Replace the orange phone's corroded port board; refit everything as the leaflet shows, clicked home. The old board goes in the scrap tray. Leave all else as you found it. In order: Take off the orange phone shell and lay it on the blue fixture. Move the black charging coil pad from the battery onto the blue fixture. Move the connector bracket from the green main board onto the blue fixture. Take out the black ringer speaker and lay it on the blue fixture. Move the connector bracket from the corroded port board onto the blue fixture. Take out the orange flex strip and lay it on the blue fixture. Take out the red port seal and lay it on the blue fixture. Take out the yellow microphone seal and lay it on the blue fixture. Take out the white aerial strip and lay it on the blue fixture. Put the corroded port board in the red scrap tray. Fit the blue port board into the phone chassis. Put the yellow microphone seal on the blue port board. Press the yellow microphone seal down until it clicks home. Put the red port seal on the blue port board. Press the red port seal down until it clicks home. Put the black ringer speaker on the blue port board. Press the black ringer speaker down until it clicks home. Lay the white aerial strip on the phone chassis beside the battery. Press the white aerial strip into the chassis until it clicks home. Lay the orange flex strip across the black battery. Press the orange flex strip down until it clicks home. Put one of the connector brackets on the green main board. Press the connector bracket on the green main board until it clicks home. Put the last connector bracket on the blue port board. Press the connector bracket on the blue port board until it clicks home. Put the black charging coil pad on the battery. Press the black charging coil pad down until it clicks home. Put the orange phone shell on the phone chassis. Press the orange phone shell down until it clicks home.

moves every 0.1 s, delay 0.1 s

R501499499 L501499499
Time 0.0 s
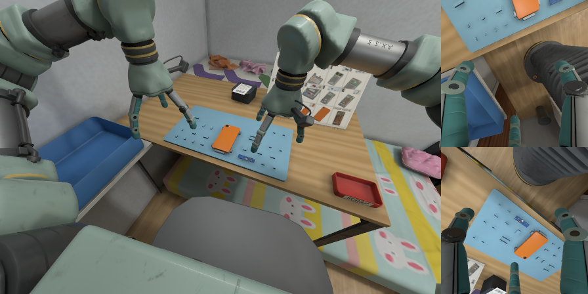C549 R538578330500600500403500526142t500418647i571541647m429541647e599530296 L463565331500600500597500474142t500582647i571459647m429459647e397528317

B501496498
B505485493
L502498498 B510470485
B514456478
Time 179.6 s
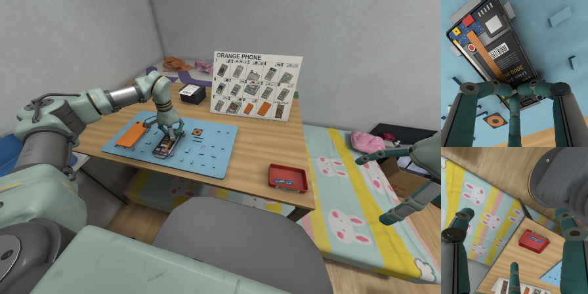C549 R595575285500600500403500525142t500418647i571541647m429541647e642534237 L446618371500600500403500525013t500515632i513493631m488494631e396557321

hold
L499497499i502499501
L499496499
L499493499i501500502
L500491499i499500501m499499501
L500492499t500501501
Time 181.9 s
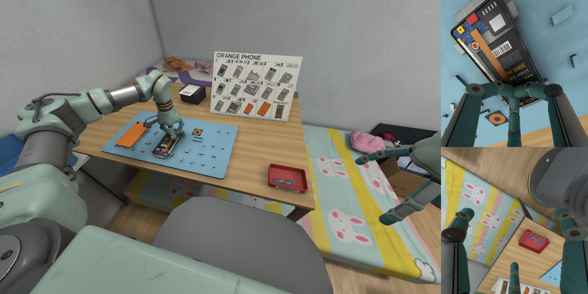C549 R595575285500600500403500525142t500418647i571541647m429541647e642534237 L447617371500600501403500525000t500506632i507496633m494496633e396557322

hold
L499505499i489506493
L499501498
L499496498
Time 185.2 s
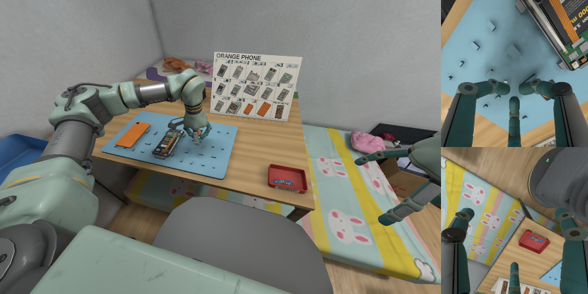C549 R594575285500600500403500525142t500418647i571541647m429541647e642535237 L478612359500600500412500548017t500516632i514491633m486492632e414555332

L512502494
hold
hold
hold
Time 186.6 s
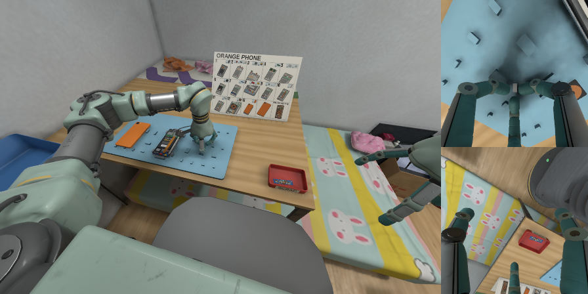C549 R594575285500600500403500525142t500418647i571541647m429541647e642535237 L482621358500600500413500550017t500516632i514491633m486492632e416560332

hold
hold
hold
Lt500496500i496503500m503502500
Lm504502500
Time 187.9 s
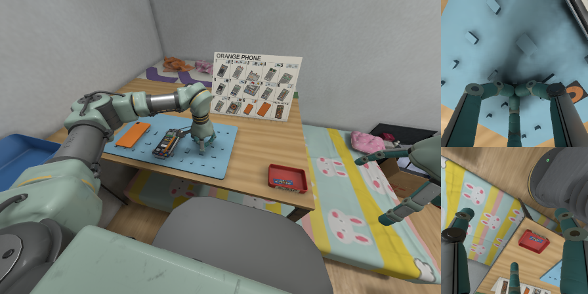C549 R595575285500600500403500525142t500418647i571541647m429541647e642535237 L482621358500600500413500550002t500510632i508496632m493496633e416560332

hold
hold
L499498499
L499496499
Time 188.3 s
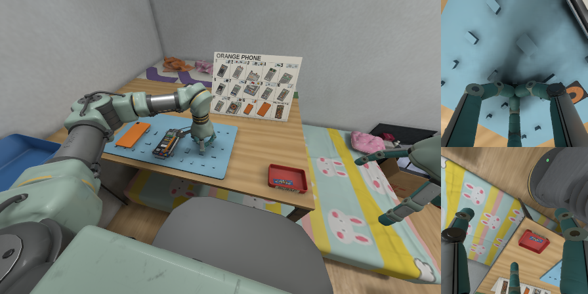C549 R594575285500600500403500525142t500418647i571541647m429541647e642535237 L482621358500600500413500550002t500509632i507496632m492496632e416560332

L498492498500501500500
L495488498500503500500
L486486495500508500500
L475486492500514500500
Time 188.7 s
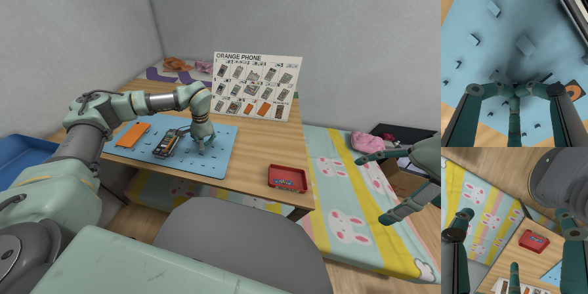C549 R594575285500600500403500525142t500418647i571541647m429541647e642535237 L481619357500600500415500552002t500509632i507496632m492496632e415559332

L457487488500523500500
L441488483500532499500
L428490480499539500500
L422492478499542500500
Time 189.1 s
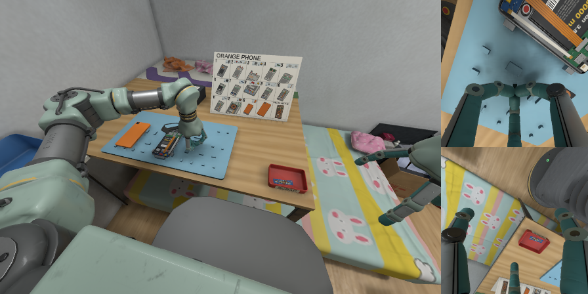C549 R594575285500600500403500525142t500418647i571541647m429541647e642535237 L463615353500600500436500577002t500509632i507496632m492496632e401555325

L429495479499540500500
L440498481500534500500
L456500486500526500500
L469501490500518500500
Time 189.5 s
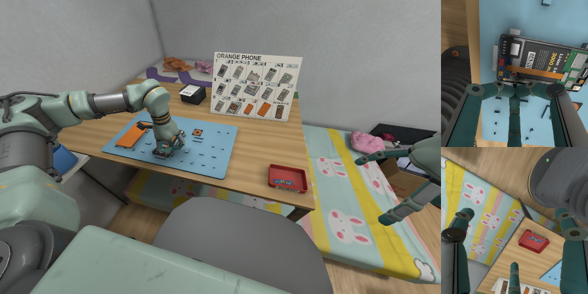C549 R595575285500600500403500525142t500418647i571541647m429541647e642535237 L447615348500600500464500593002t500509632i507496632m492496632e386552313

L481500494
hold
hold
hold
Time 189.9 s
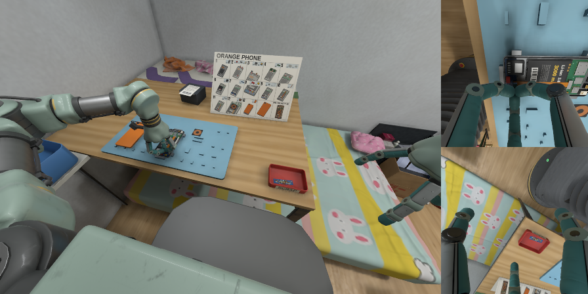C549 R595575285500600500403500525142t500418647i571541647m429541647e642535237 L442615346500600500472500596002t500509632i507496632m492496632e382552310

hold
L500502499
L499505499
L499507499
L499507499
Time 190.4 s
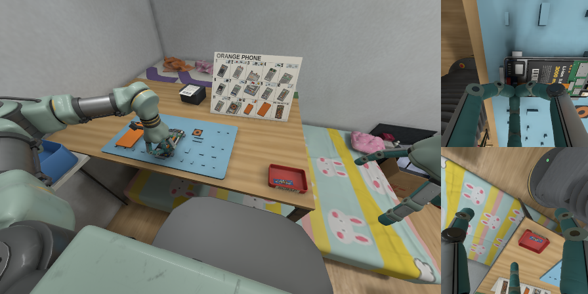C549 R595575285500600500403500525142t500418647i571541647m429541647e642535237 L442617346500600500472500596002t500509632i507496632m492496632e382552310

hold
L500503499
hold
L499501499500501500500
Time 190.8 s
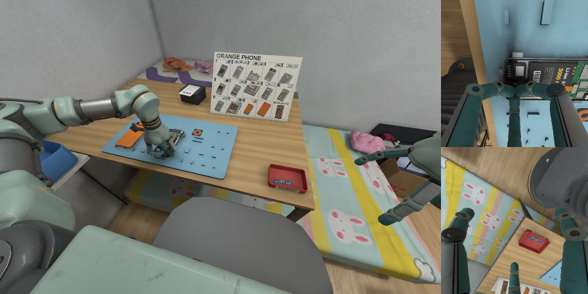C549 R595575285500600500403500525142t500418647i571541647m429541647e642535237 L442618346500600500472500596002t500509632i507496632m492496633e382553310

hold
hold
hold
hold
Li498501498m502501498
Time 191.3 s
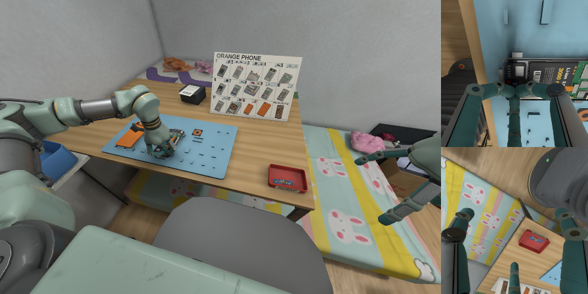C549 R595575285500600500403500525142t500418647i571541647m429541647e642535237 L442618346500600500473500596002t500509632i507496632m492496633e382553310

Lt500502500i502499499m499499499
Lt500505500i506497500m495497500
Lt500507501i507497501m494497501
L500499499t500507501i506497501m495497501
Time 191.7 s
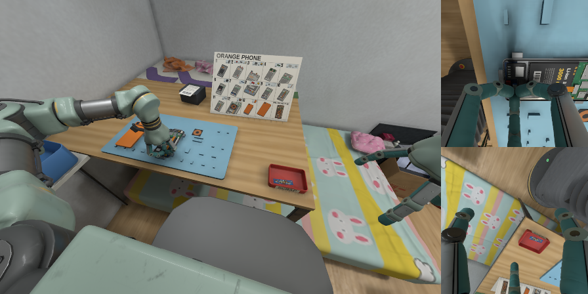C549 R594575285500600500403500525142t500418647i571541647m429541647e642535237 L442618346500600500473500596011t500514632i511494631m488493633e382553310

Li505497501
Lt500503501i504497502
hold
Li503498502
hold
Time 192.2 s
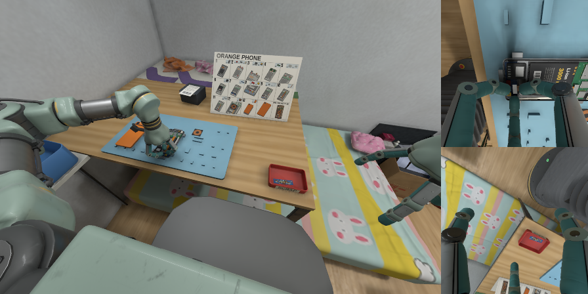C549 R595575285500600500403500525142t500418647i571541647m429541647e642535237 L442618346500600500473500596017t500517633i514492632m486492633e382553310

Lt500500501i502499502
L500498499
L499495499
L500493499
L500492499t500499500
Li499501500
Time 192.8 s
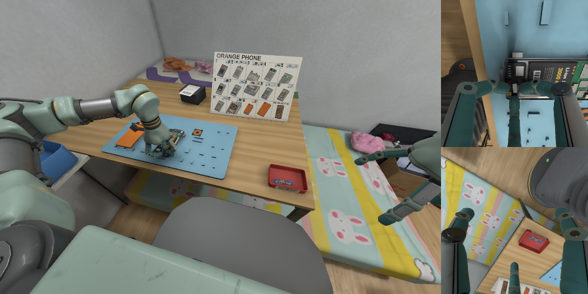C549 R595575285500600500403500525142t500418647i571541647m429541647e642535237 L442617346500600500473500596018t500517633i516491634m486492633e382552310

Li498501499
hold
hold
L499498500t500496500i496502500m504502500
L498499500t500495500i495503500m505503500
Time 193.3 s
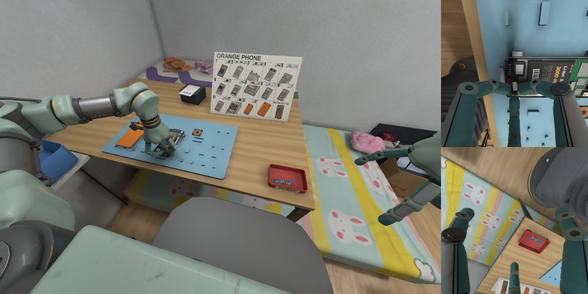C549 R595575285500600500403500525142t500418647i571541647m429541647e642535237 L442616346500600500473500596013t500514633i513493633m488493633e382552310

L497499501t500495500
L497500500t500495499i495503499m505503499
L497501500t500495500i495503500m505503500
L498501500t500495500i495503500
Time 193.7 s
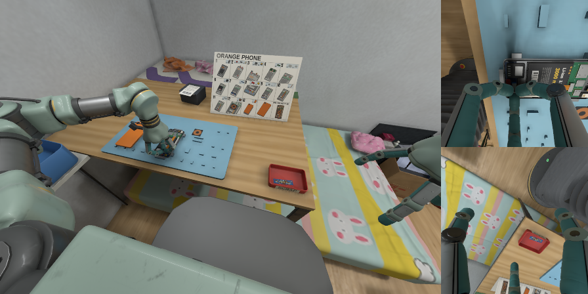C549 R595575285500600500403500525142t500418647i571541647m429541647e642535237 L441617347500600500473500596001t500508633i507496633m493496633e382552309

L498501500t500495500i496502500m504502500
L499501500t500497498i496502497m504502497
L499502499t500496497i495503496m505503496
L500504499
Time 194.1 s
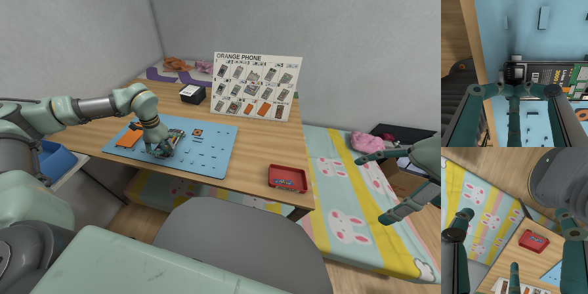C549 R595575285500600500403500525142t500418647i571541647m429541647e642535237 L441617347500600500473500596000t500507634i507496634m493496634e382552309

L500505499
L500507499t500495497i494504496m507504496
L500509499t500493495i490506493m510506493
L500510499t500491494i489507491m512507491
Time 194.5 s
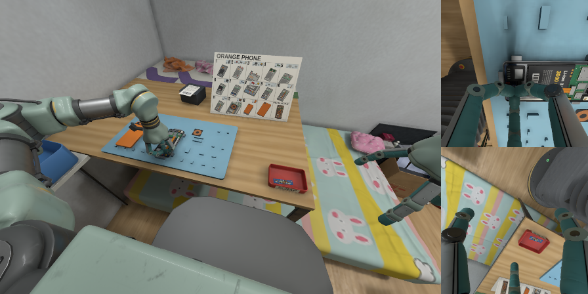C549 R595575285500600500403500525142t500418647i571541647m429541647e642535238 L441618347500600500473500596000t500507633i507496633m493496633e382553309

hold
L499509499m512507492
L499506499i489507492
L499502499
L499497499
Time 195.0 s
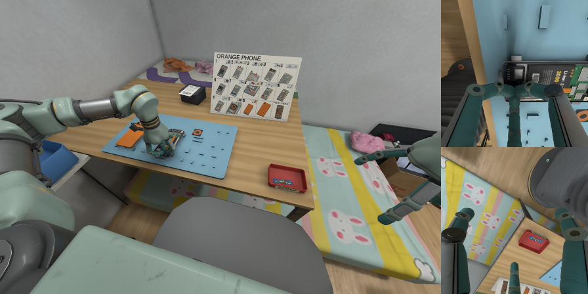C549 R595576286500600500403500525142t500418647i571541647m429541647e642535238 L441618348500600500473500596000t500507633i506496633m493496633e382553310

L499493499
hold
Li489507491
L500495498
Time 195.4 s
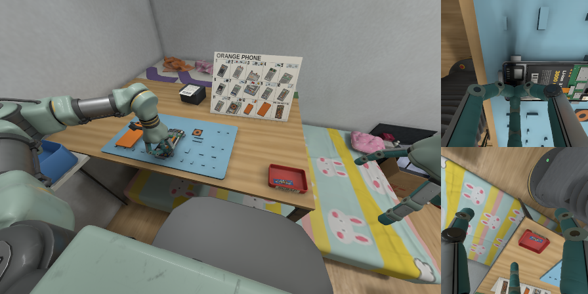C549 R595575285500600500403500525142t500418647i571541647m429541647e642535237 L441617347500600500473500596000t500506633i506496634m493497634e382552309

hold
hold
hold
L503497502t500493495m511505492
L506495506t500501498i497502496m503501496
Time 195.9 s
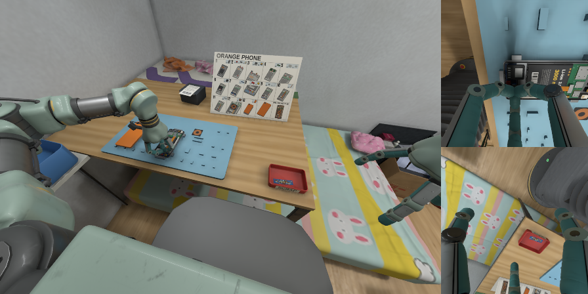C549 R595575285500600500403500525142t500418647i571541647m429541647e642535237 L441616347500600500473500596000t500506633i506496634m493497634e382552309

L511494512t500516501i512493500m488492500
L516494518t500525502i522487501m478486501
L523496526t500525502i522487502m478486502
L530497533t500515501
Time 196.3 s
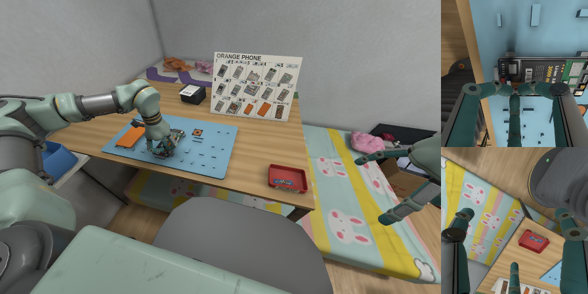C549 R595575285500600500403500525142t500418647i571541647m429541647e642535237 L444615351500600500473500596030t500524634i519489634m481489634e386552313

L536498539
L539498543t500501500m498499500
L541499545i501500500
L541500545
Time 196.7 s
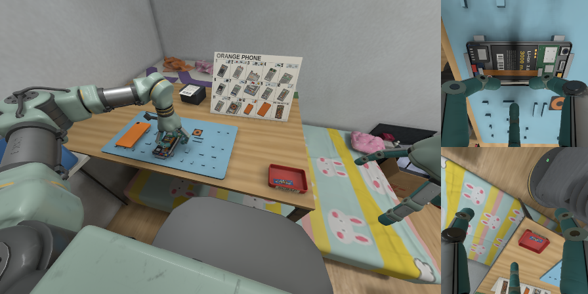C549 R595575285500600500403500525142t500418647i571541647m429541647e642535237 L454615362500600499473501596052t500534635i529483635m471483635e398552323

L538501542
L534502537
L527502530
L521503524
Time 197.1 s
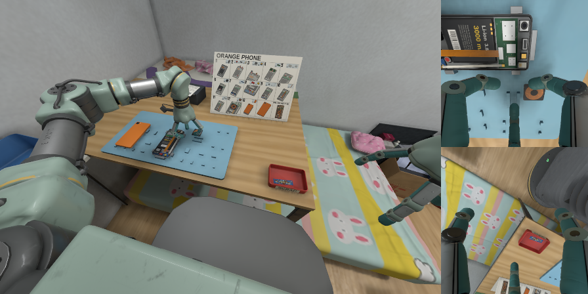C549 R594575285500600500403500525142t500418647i571541647m429541647e642535237 L465615375500600499473501596052t500534635i529483635m471483635e412552331

L515503517
L511503512
hold
L503501503
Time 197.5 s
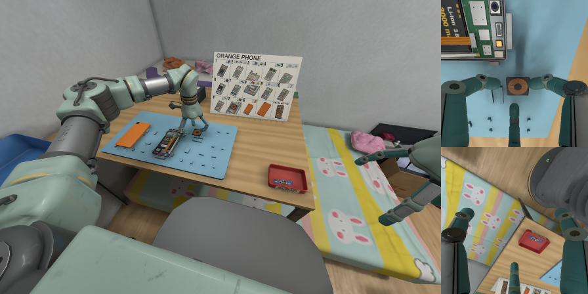C549 R594575285500600500403500525142t500418647i571541647m429541647e642535237 L470616381500600499473501596052t500534635i529483635m471483635e418552333

hold
hold
hold
L500504499
L500510499
